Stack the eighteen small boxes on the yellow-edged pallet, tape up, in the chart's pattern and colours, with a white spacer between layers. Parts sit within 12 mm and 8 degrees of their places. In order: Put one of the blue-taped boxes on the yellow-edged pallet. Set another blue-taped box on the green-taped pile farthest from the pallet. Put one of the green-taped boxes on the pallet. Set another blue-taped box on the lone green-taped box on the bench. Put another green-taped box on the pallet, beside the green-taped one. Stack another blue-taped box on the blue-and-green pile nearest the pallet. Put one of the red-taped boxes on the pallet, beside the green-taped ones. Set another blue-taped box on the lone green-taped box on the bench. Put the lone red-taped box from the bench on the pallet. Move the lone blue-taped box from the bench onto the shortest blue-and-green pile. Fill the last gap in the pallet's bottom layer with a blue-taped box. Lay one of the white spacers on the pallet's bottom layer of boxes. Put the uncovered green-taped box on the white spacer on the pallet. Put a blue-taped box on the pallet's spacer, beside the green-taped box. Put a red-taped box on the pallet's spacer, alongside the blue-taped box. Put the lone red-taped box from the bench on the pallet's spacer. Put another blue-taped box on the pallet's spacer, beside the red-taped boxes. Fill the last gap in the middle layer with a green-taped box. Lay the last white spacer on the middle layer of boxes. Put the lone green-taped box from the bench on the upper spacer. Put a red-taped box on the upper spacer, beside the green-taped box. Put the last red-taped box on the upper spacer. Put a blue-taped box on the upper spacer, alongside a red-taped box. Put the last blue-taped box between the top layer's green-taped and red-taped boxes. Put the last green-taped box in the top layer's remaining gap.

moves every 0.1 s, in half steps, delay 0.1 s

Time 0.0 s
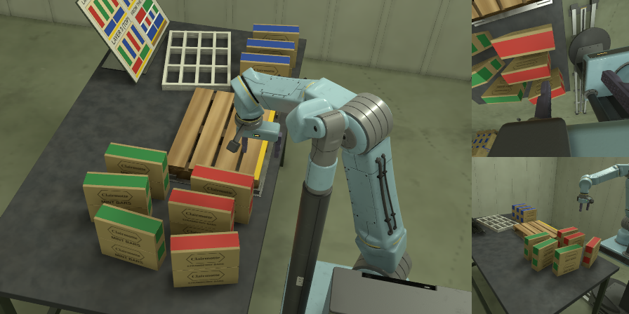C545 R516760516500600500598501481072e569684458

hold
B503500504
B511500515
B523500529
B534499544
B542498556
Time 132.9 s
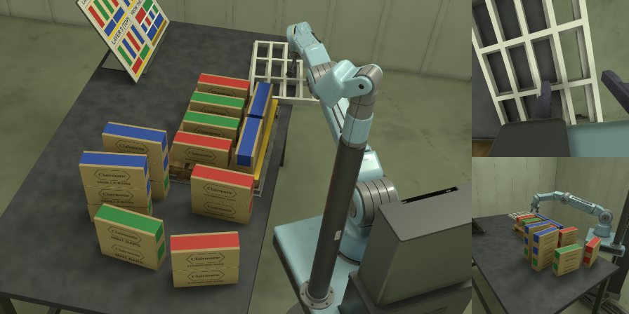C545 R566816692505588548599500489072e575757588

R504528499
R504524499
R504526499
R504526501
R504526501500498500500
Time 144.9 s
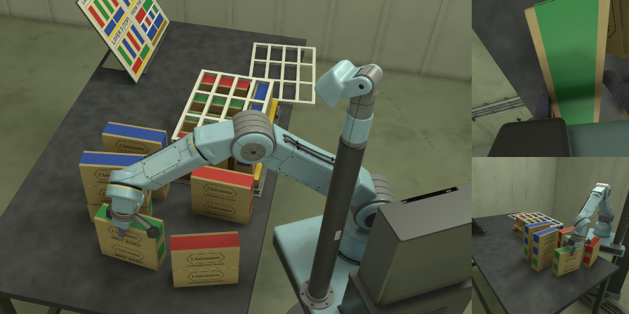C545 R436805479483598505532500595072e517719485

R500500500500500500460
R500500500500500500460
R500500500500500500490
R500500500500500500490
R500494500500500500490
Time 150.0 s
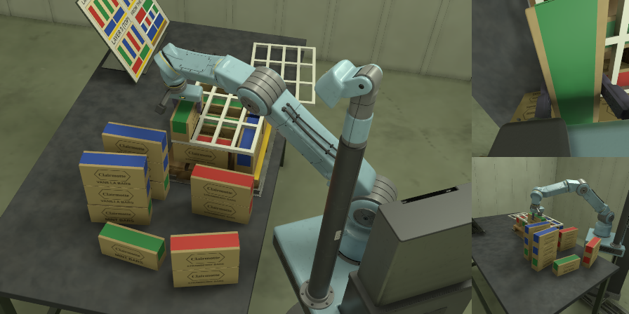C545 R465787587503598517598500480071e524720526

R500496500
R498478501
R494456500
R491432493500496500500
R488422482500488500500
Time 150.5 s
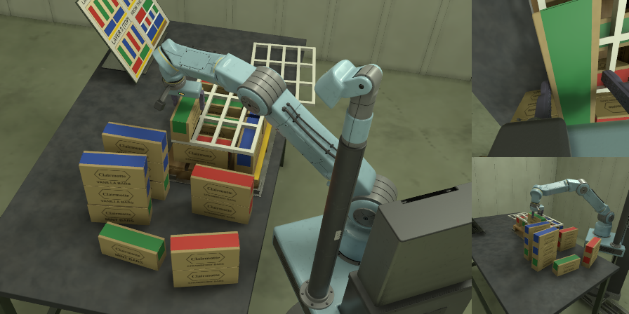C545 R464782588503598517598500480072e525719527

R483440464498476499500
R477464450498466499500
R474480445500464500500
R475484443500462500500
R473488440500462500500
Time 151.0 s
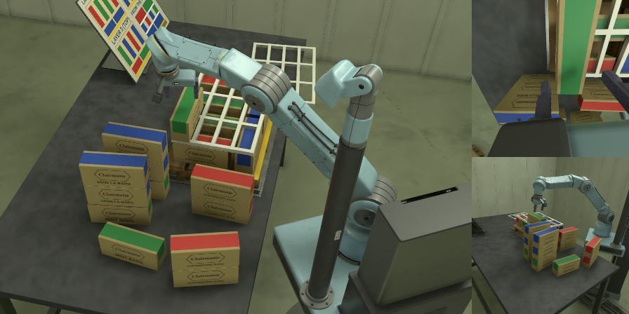C545 R460768578499598517600500503072e527714522

R474492445500464500500
R473492442500462500500
R475494443500462500500
R473496442500462500500
R473496442500462500500
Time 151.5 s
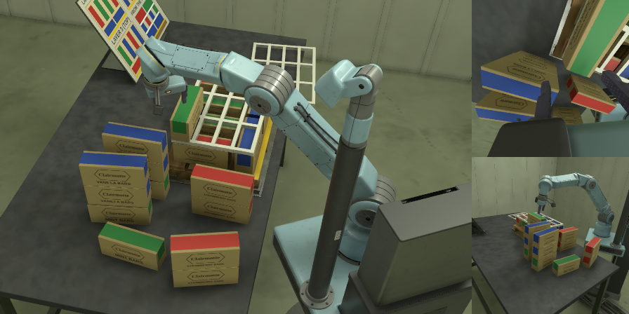C545 R452765561493598516592500539072e528710515

R473498442500462500500
R475498443498462499500
R473500440498462499500
R475500443500464500500
R473500440500462500500
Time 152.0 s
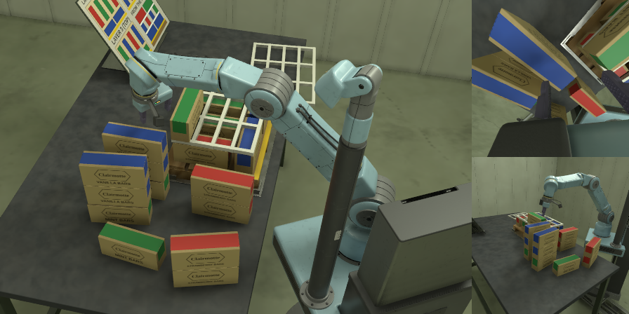C545 R445764546488599512572500569072e528710511

R475502443500462500500
R475504443500462500500
R473504440500462500500
R473506440500462500500
R475510441500464500500
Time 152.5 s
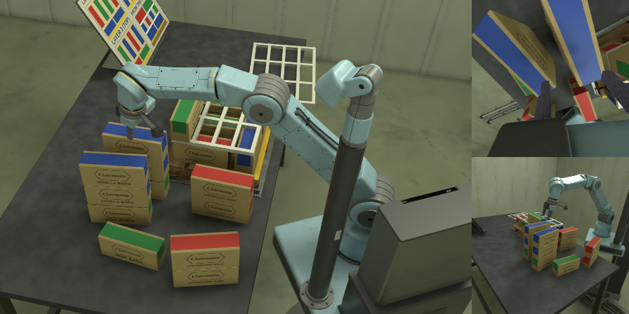C545 R437765528484598507539499592072e525712506

R475512443498464501500
R475516443498462501500
R478522452500468500500
R485524465500478500500
R491518481500488500500
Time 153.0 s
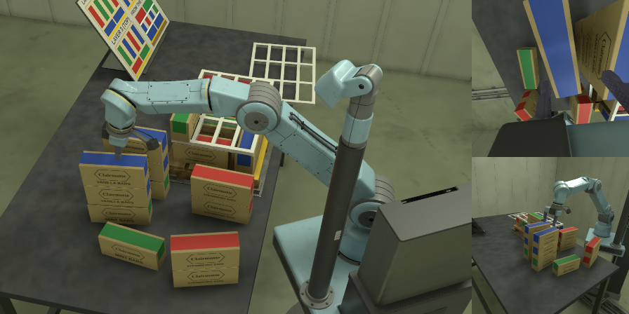C545 R431770513483598502508500600072e521716503

R498506493
hold
hold
hold
R503518503
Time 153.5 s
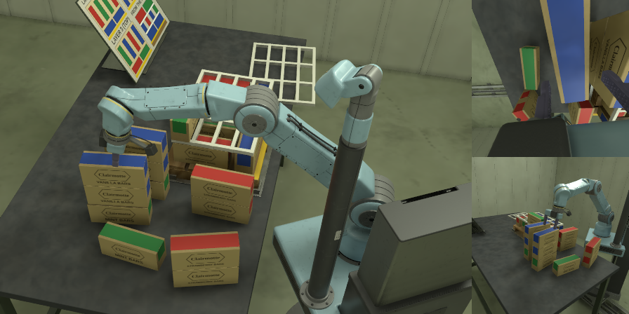C545 R430771512483598501505500600072e520716503

R505538505500502500500
R503548505
R501548504
R500542506
R500532508
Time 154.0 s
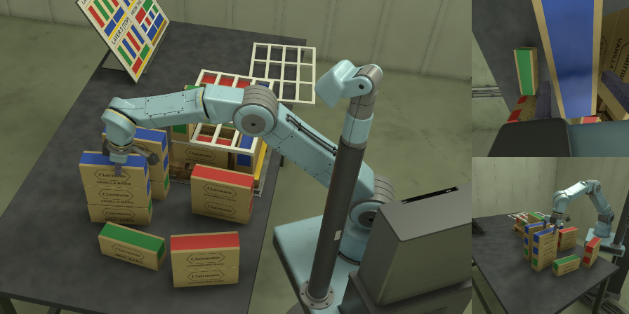C545 R431782513483598501506500600072e520717504

R501518504
hold
R500498500
hold
hold
hold
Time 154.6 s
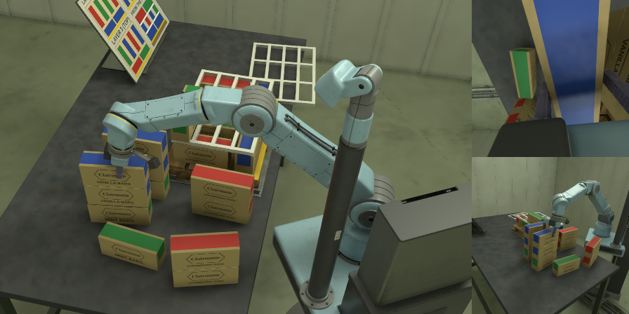C545 R431785514483598501506500600072e519717505

R500500500500500500460
R500500500500500500460
R500500500500500500460
R500500500500500500460
R500500500500500500490
R501500498500500500490
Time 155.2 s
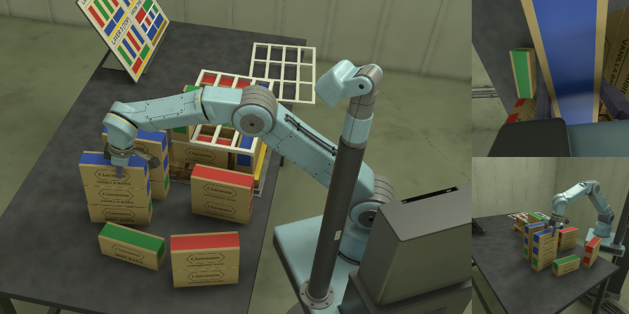C545 R431785514483598501506500600057e519717505

R501486498500500500490
R501458498
R509428507
R527410516
R548412528500504500500
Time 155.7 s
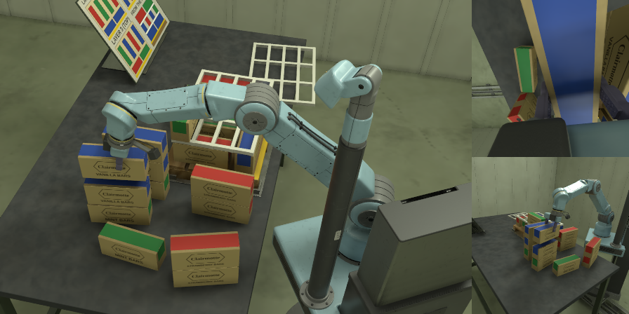C545 R434772515483599501506500600057e523713505

R568430538
R582448548500504500500
R590458551500506500500e577436506
R588468548500506500500
R591476551502504501500
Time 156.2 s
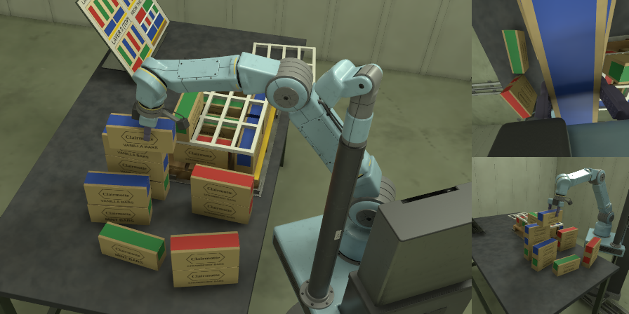C545 R453759526483599501510501599057e538699507

R593482554502506501500
R593486552500506500500
R593492552500504500500
R595498552500504500500
R593504552500506500500
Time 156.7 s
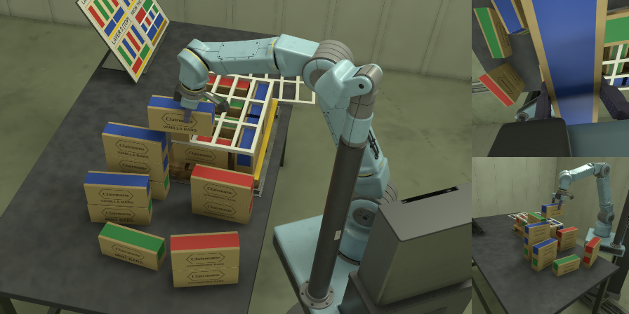C545 R478756540483598502514500599057e559688509

R593510552502506501500
R590520549502506501500
R586532548
R570554539500504500500
R545578523
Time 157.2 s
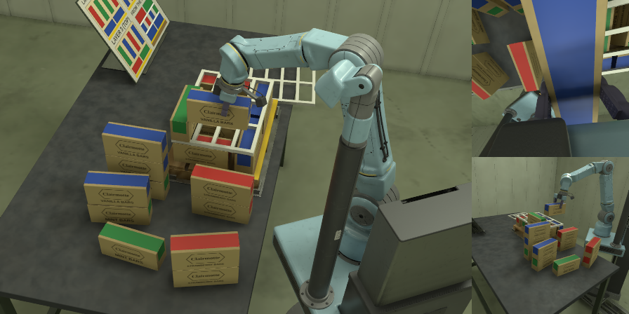C545 R502762554483598503519500598057e573683509

R522586510
R507572504
R502548501
R500518500
hold
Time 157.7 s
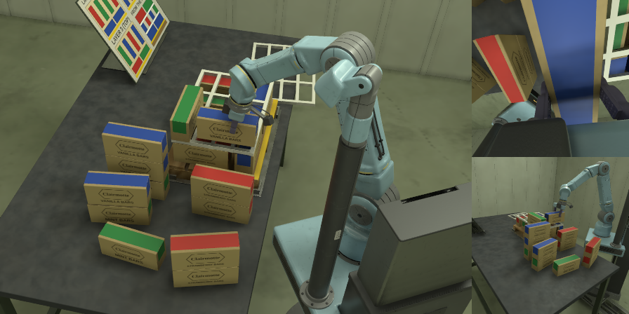C545 R507781556483598503520501598057e570685514

R500498500
hold
R500504500
R501514498
R500522500
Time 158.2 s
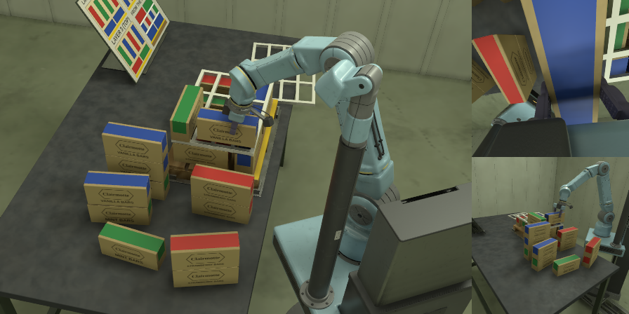C545 R507782556483598503520500598057e569685514

R500524500
R500518500
hold
hold
R500502500500500500500
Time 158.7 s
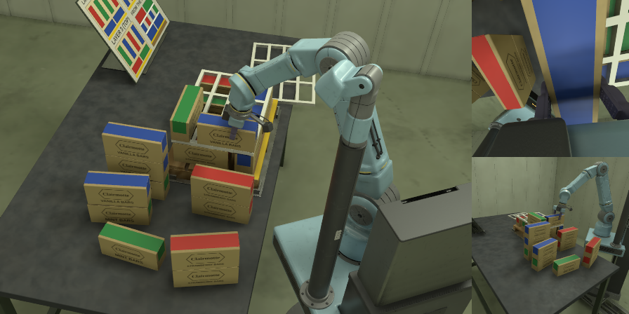C545 R507786556483598504520500598057e567686515

hold
hold
hold
R500504500500500500515
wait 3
R500496500
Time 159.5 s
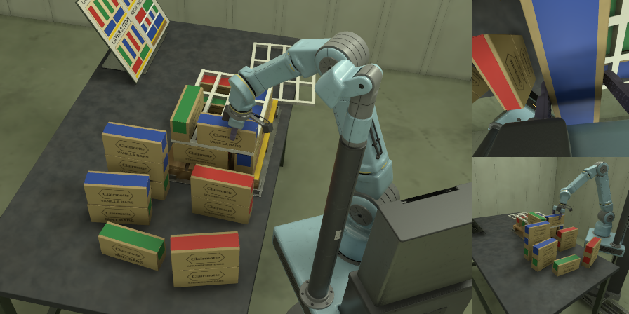C545 R507787556483598504520500598072e567686515

R499480498
R498460493
R498438491
R498424487499500498500
R491440460498502493500
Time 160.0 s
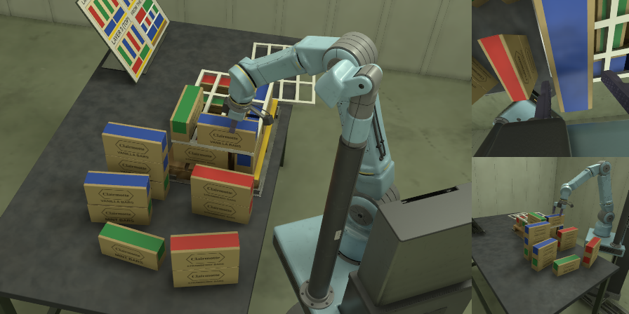C545 R506776554483598504520500598072e571684512

R483464429496502491500
R478492410497502489500
R478512409498502487500
R478530409498502487500
R482544416497502489500
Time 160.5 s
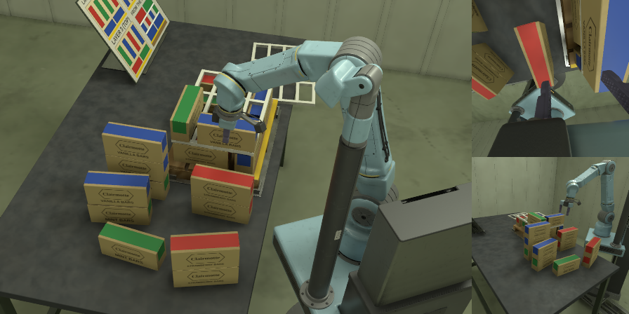C545 R501773531494600502522500597072e571683504

R487560430497502489500
R489570445498502491500e450516494
R492570469e455516497
R497556489e465514505
R502532501e482508505
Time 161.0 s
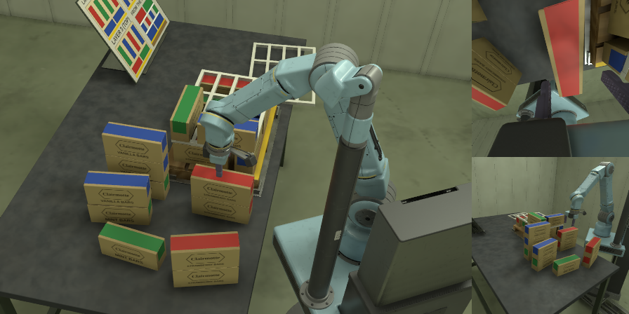C545 R498789519500600500524500597072e561686503

hold
hold
hold
hold
R498520499
R496540499
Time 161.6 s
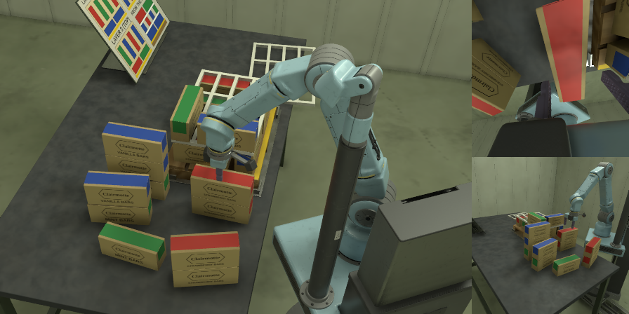C545 R499791519500600500524500597072e558687504

R496548501
R499544502
R501540504
R502532507
R502518507
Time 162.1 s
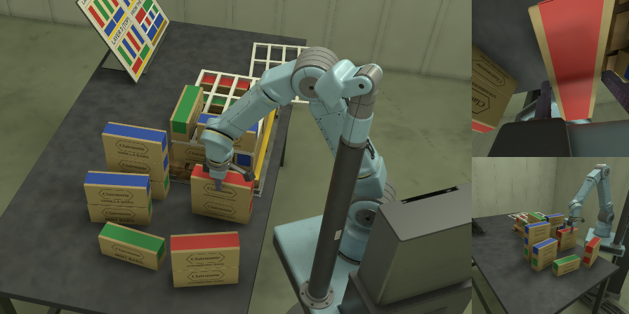C545 R498803519500600500524500597072e550691507

hold
R500500500
hold
R500500500500500500460
R500500500500500500460
R500500500500500500460
